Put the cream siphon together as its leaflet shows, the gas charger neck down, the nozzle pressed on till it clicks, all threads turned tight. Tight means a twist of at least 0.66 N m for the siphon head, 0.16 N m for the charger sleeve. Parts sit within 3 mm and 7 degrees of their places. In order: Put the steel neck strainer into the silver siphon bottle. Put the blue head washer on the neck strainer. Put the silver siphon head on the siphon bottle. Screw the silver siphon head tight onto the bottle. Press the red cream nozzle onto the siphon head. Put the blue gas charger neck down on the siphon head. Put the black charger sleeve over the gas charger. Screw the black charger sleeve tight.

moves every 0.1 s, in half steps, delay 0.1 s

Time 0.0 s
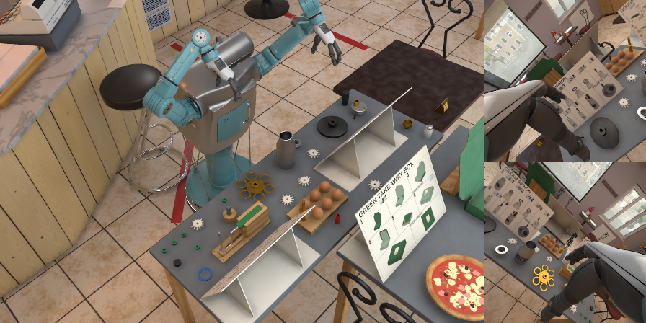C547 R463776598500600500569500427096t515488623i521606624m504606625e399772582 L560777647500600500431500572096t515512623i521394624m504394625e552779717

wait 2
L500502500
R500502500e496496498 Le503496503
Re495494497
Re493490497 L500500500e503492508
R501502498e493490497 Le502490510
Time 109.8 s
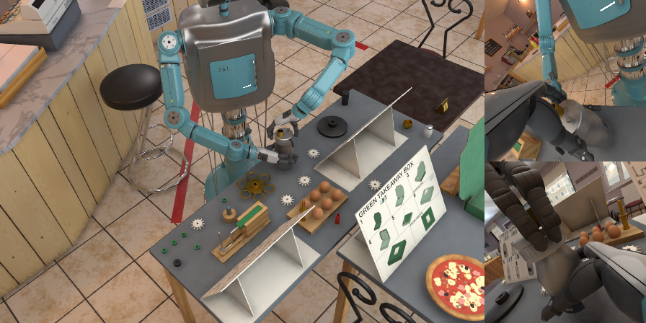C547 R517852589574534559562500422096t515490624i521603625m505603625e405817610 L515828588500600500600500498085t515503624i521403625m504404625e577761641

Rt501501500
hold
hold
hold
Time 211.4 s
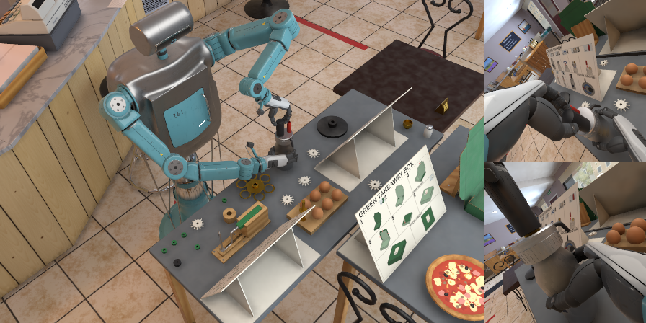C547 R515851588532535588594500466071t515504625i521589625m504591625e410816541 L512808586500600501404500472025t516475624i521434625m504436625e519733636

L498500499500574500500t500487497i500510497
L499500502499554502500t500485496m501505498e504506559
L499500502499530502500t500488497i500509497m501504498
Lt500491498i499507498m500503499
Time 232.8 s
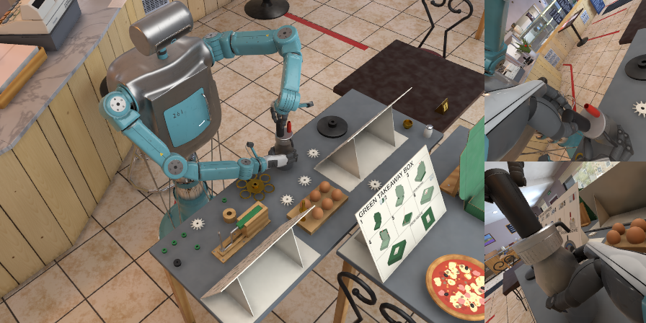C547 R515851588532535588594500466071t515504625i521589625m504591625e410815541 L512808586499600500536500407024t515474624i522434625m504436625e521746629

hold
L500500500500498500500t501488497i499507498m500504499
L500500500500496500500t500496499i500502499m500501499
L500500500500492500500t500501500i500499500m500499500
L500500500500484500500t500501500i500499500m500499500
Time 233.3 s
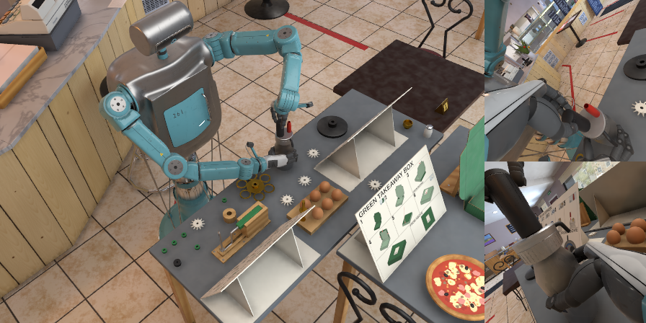C547 R515851588532535588594500466071t515504625i521589625m504591625e410816541 L512808586500600500537500407025t515475624i521434625m504435626e521746629

L500500500500462500500t500502500i500498500m500498500
Rt501533497m501488499 L500500500500436500500t501502500i500498500m500497500e506502529
L502500501500410500500t501505500i500494500m500493500
L502500501500392500500t501504500i500495500e511502562
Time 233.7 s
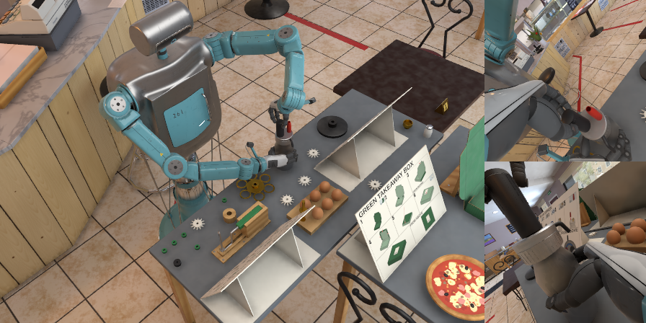C547 R515851588532535588594500466071t515504625i521589625m504591625e410816541 L511808586500600500559500420030t514477625i522432625m504433625e522746632

L502500501500384500500t500502500
L500500500498384499500
L500500500497384501500t500499500e501504602
L499500502497382501500
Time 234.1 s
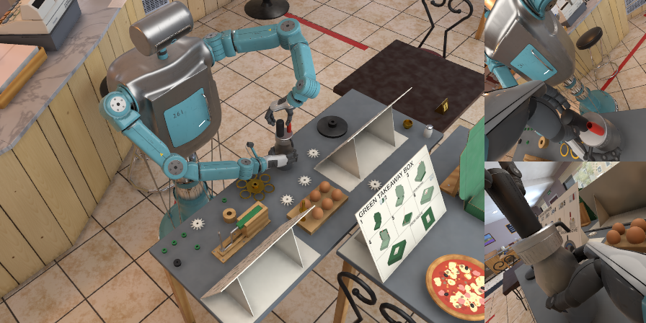C547 R515851588532535588594500466071t515504625i521589625m504591625e410816541 L512808586500600500599500486039t515480625i522427625m504427626e524748647

L499498502499382502500
L500500500500384500500e479502603
L500500500498392499500
L500500500498398499500
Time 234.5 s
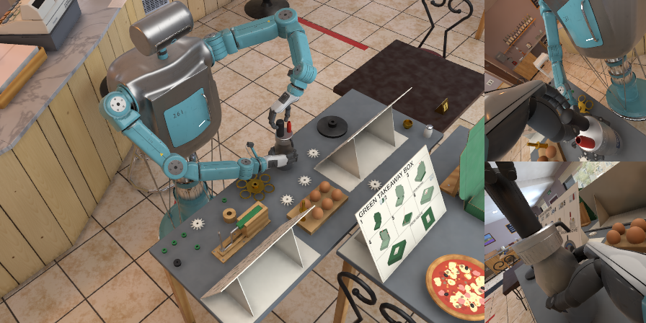C547 R515851588532535588594500466071t515504625i522589625m504591625e410816541 L512808587500600501576499565038t515480625i522427625m504427626e522748668

L499500502497406501500e477502560
L498498499497412501500
L496498498499416502500e491516524
L496500498500416500500e499526511
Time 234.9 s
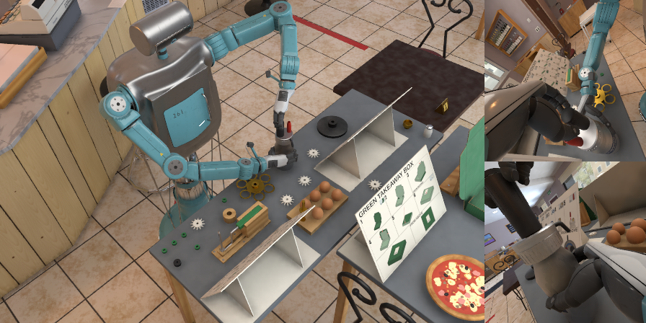C547 R515851588532535588594500466071t515504625i522589625m504591625e410815541 L512808587501600500519500598038t515479625i522427625m504427626e518748681

L500500500500412500500
L503498499498410499500
L503498499498404499500
L501500498498396499500
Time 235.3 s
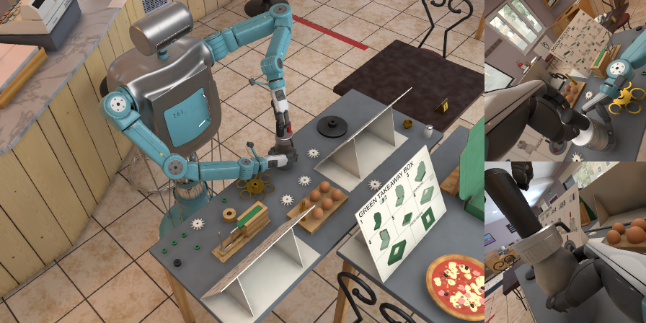C547 R515851588532535588594500466071t515504625i522589625m504591625e410816541 L511808587500600501459500591038t515479625i522427625m504427626e518751680

L501500498500388500500
L501500498500384500500
L501500498500382500500
L499500497500382500500e499476369
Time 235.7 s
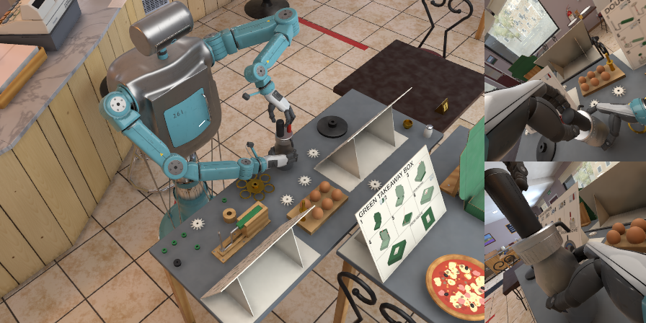C547 R515851588532535588594500466071t515504625i522589625m504591625e410816541 L512808587500600500411500546038t515479625i522427625m504427626e523746659

L498502499502384501500e479448378
L500500500504386500500e470434398
L502498501503400499500e470452422
L500498500502420501500e479472451
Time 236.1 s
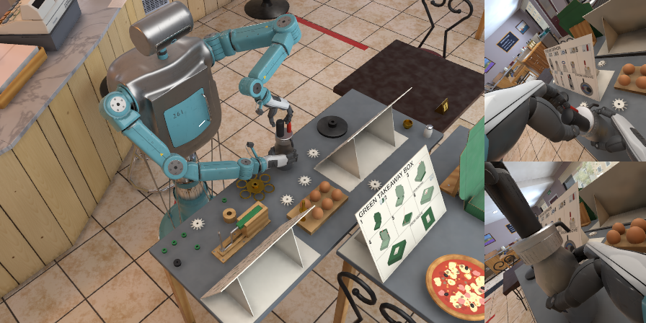C547 R515851588532535588594500466071t515504625i522589625m504591625e410816541 L512809586500600499410500457038t515479625i522427625m504427626e521738636

L499500502500452500500
L500500500500480500500
L500500500
hold
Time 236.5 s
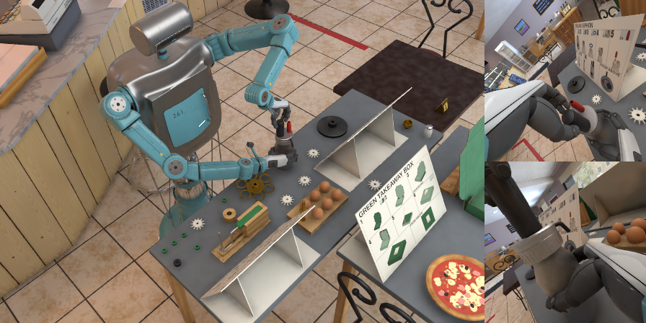C547 R515851588532535588594500466071t515504625i522589625m504591625e410816541 L512808586500600499433500426038t515479625i522427625m504427626e518734629

hold
Lt500495500i499505500m500506500
hold
Lt500495500i500505500m500506500
Rt502533497i498478498 Lt500500499i500505500m500506500
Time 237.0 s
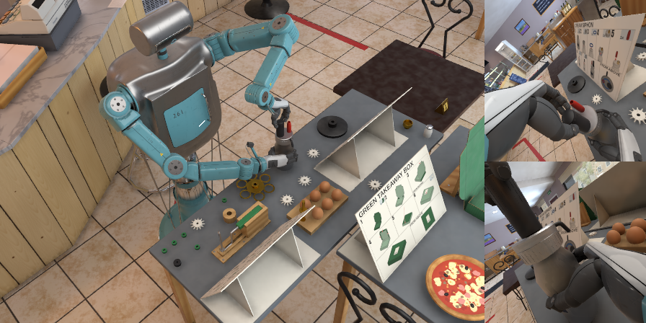C547 R515851588532535588594500466071t515504625i522589625m504591625e410815541 L512808586500600500433500426031t515477625i521430625m504431626e518734629

Lt500501500i500505500m500506500
Li500501500m500506500
Lt501489498i500505498m500503498
Lt502476494i499512496m500505497
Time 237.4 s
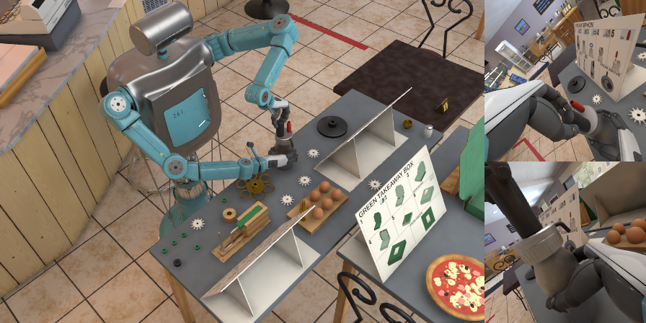C547 R515851588532535588594500466071t515504625i521589625m504591625e410816541 L512808586500600500433500426028t515478625i521434626m504437626e518734629

Lt502473492i499514495m500506496
Lt501478493i499513496
Lt501478493i500514496m501507497
hold
L500500500500510500500
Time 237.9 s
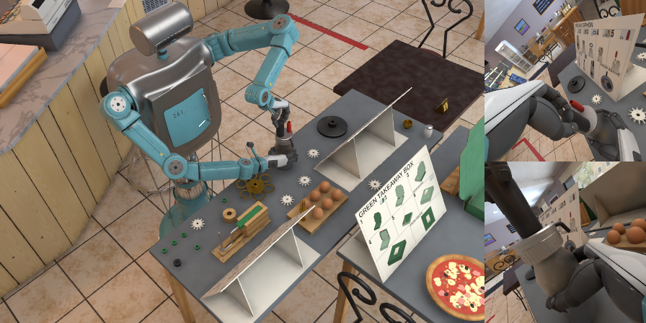C547 R515851588532535588594500466071t515504625i521589625m504591625e410816541 L512808586500600500433500426024t515474624i521434625m503436625e518734629

L500500500500530500500
L500500500500556500500e501488522
L500500500500582500500
L500500500500600500500
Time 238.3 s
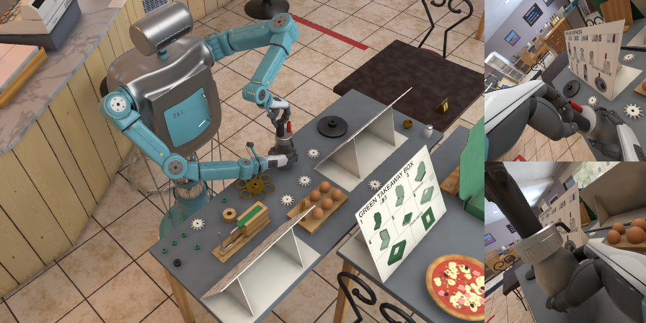C547 R515851588532535588594500466071t515504625i521589625m504591625e410816541 L512808586500600500423500436024t515474624i522435625m504436625e518733631

L499500502500606500500t502475492i498516495m500509497e512498585
L499500502500608500500t502473491i498518494
L498500499500608500500t503470489i499520493m501511496e513540620
L497500501500606500500i499520493e509566634
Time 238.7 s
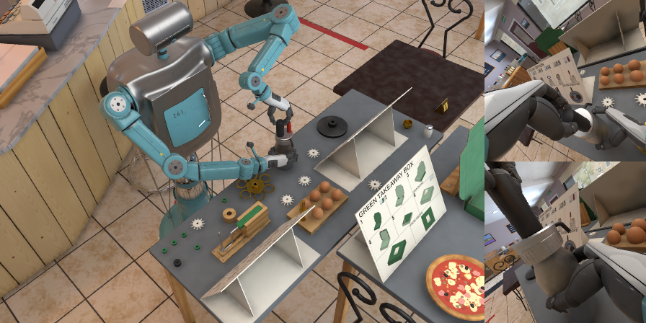C547 R515851588532535588594500466071t515504625i521589625m504591625e410816541 L512808586500600500401500511023t515474624i521434625m504436625e521733647

L499500502500606500500
L501500503500604500500
L502500501499600502500
L499502502501596503500
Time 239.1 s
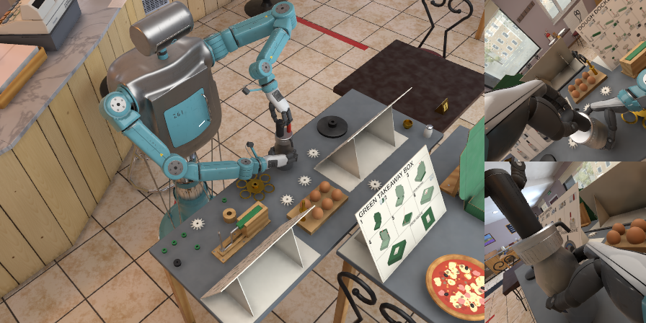C547 R515851588532535588594500466071t515503625i521589625m504591625e410816540 L511808586501600500428500570023t516473624i521434625m504436626e520745673

L500502500501590503500
L500502500499584502500
L502500501499582502500e503514499
L502500501500584500500e511520485
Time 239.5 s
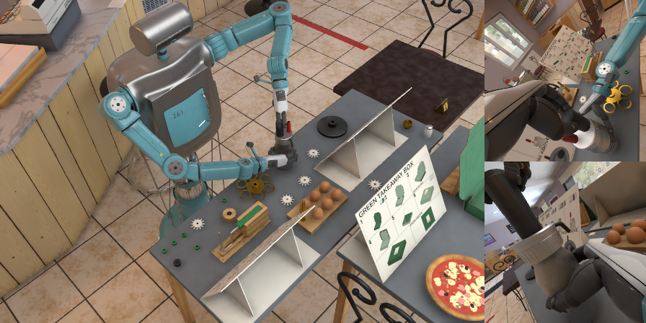C547 R515851588533535588594499466071t515503625i521589625m504591625e410816540 L511808586501600500494500600023t516473624i521434625m504436626e517750682

L502502501500588500500
L500502500500596500500
L500502500500604500500
L500502500500608500500
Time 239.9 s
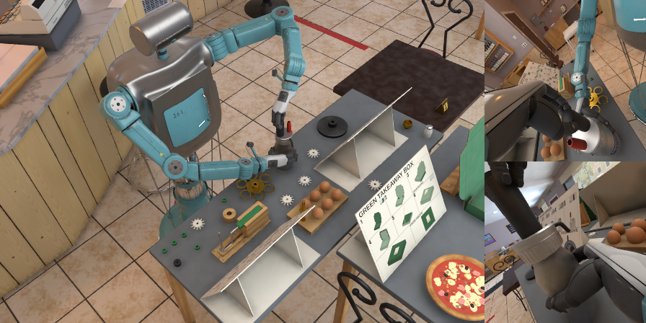C547 R515851588533535588594500465071t515503625i521589625m504591625e410816541 L511808586500600500554500584023t516473624i521434625m504436626e520752676

L500500500501604498500
L500500500501580498500
L500500500503556499500
L499500502503542499500t499470489
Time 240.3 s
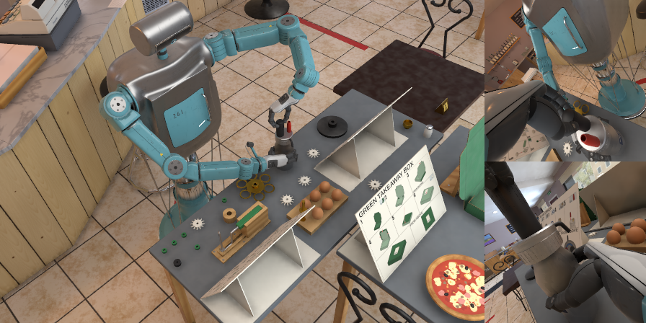C547 R515851588533535588594500465071t515503625i521589625m504591625e410816541 L512808586500600499595500531023t518474624i521434625m504437625e524753660

L500500500500538500500e503496466
L500502500500530500500t496470489m500509496
L502500501501520498500
L501500503501514498500t495470488
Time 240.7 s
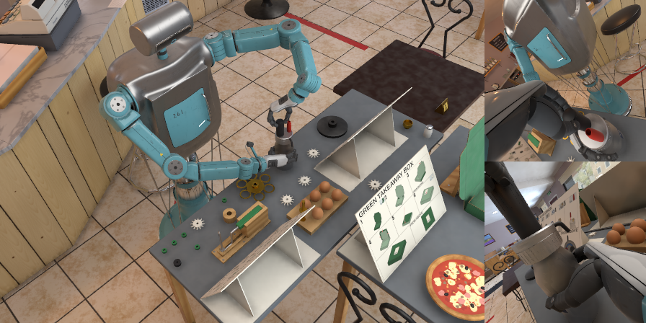C547 R515851588533535588594499465071t515503625i521589625m504591625e410816541 L511808586500600499600500505023t520474624i520434625m504438625e525753652

L499500502500514500500
R500500500500500500500 L500500500500500500500t494470489m501507497
hold
Lt493471489i500522492
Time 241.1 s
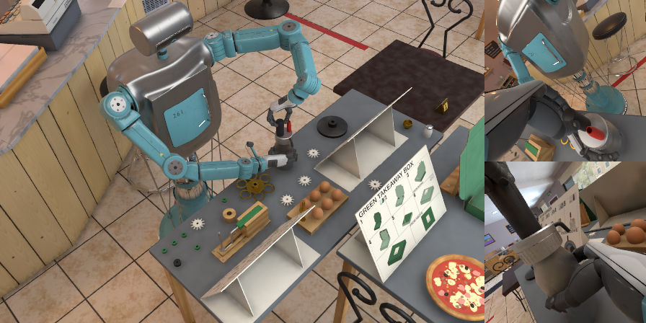C547 R515851588533535588594499465071t515503625i521589625m504590625e409816541 L511808586500600500600500499022t520473624i520434625m503439625e525753651

hold
L500500500500500500500
Rt501529498i499482499m501490500 Lt494475491i500519494m501507497
Rt500512500i500492500m500496500 Lt497489497i501508498m501503499
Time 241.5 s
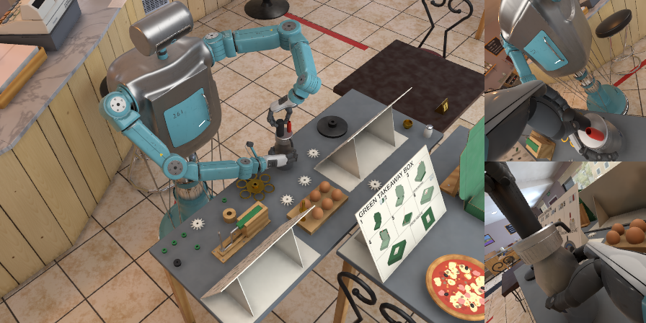C547 R515851588534535588593499465071t515503625i521589625m504590625e409816541 L511808586500600500600500501022t519473624i520434625m503438625e525753651

Rt500499500i500501500m500501500 Lt500501500i500499500m500499500
Rt500499500i500501500 Lt500501500i500499500m500499500
Rt500499500i500502500m500502500 Lt500501500i499499500m500498500
Rt500499500i500502500m500502500 Lt500502500i500498500m500498500
Rt500496500i500505500m500505500 Lt500504500i500496500m500495500
Rt500491500i500511500m500509500 Lt498509500i501490500m500488500
Rt500490499i500508501m500509500 Lt497506500i501493500m501486499
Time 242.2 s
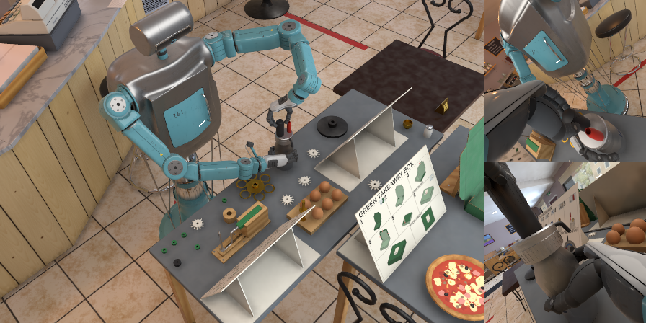C547 R515851588533535588594499465079t515499624i521593625m504594625e410816541 L511808586500600500600500501030t519477624i520430626m503434626e525753651

Rt500494499i500504500 Lt497503500i501497500m501492500
Rt500499500i500501500 Lm501498500
Lm500502500
Ri500504499 Lt499500500
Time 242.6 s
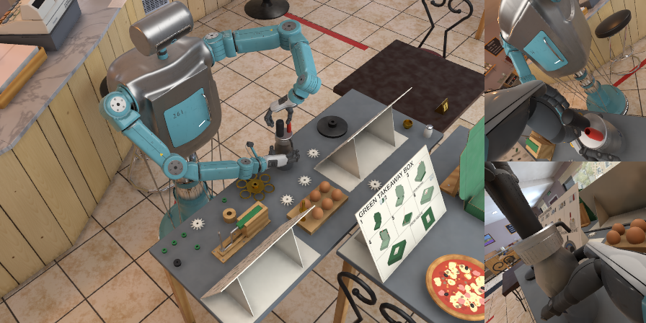C547 R516851588533535588594499465096t515490624i521600626m504603625e410816541 L511808586500600500600500501045t516483624i521424626m504423625e525753651

R496496489 L500486500m500501500
R490490473i500501500 L500470500
R483482455 L500450500500496500500
R478476443e477484439 L500436500500492500500
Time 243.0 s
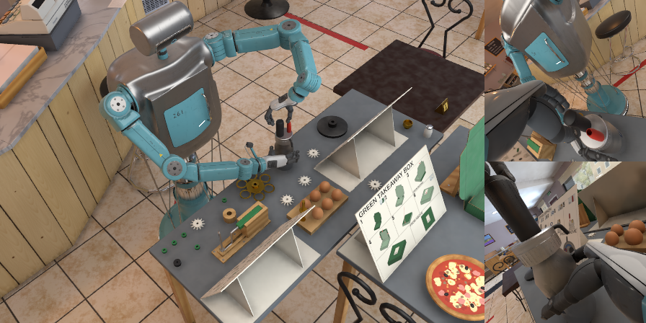C547 R515850586533535588594499465096t515491624i521603625m504603625e409815538 L512806586500600500600500501044t515483624i521424626m504424625e525752652

R476468438 L500430500500482500500
R477460439 L500432500500472500500e494472523
R480448447 L500442500500466500500e493476530
R483440455 L500452500500466500500e493480530
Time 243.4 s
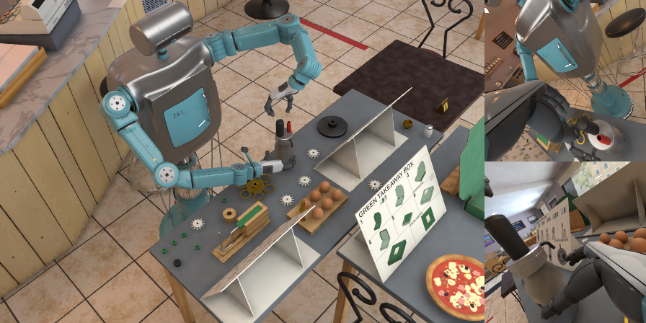C547 R510844574533535588594499465096t515491624i521603625m504603625e404811525 L512792586500600499599500513044t515483624i521424626m504424625e524747655

R484438462 L500466500500472500500
R486438467 L500476500500478500500
R491448476 L500486500
R495462482
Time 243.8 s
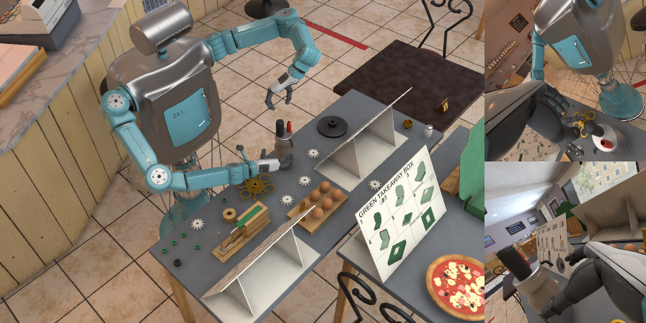C547 R507832566533535588594499465096t515491624i521603625m504603625e401801512 L511784586501600500594500533044t515483624i521424626m504424625e523744660

R497480492
R498492495
hold
hold
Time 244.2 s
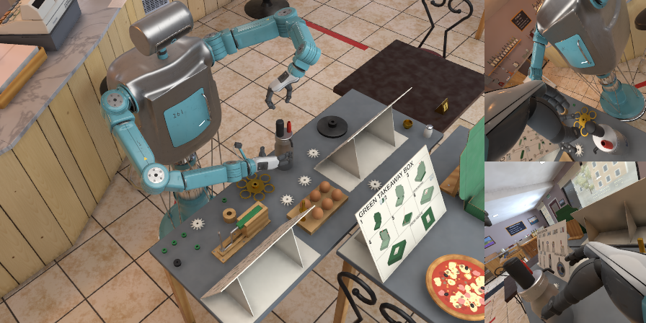C547 R506827563533535588594499465096t515491624i521603625m504603625e400796509 L512783586501600500594500534044t515483624i521424626m504424625e523744660

hold
hold
hold
hold
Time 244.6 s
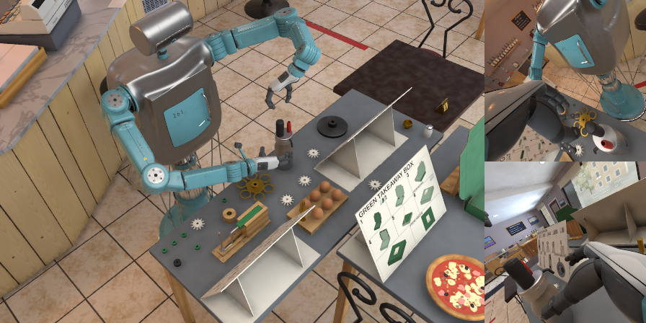C547 R506826563533535588594499465096t515491624i521603625m504603625e400797509 L512783586501600500594500534044t515483624i521424626m504424625e523744660

hold
hold
hold
hold
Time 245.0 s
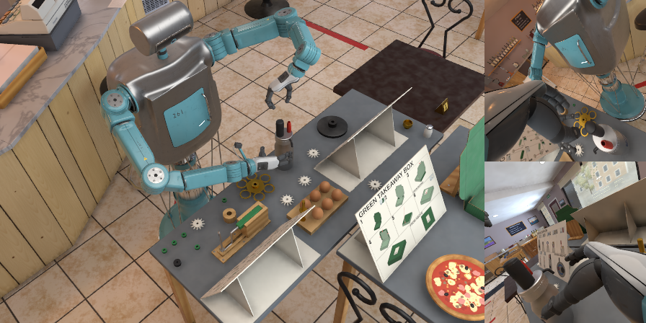C547 R506826563533535588594499465096t515491624i521603625m504603625e400797509 L512783586501600500594500534044t515483624i521424626m504424625e523744660

done
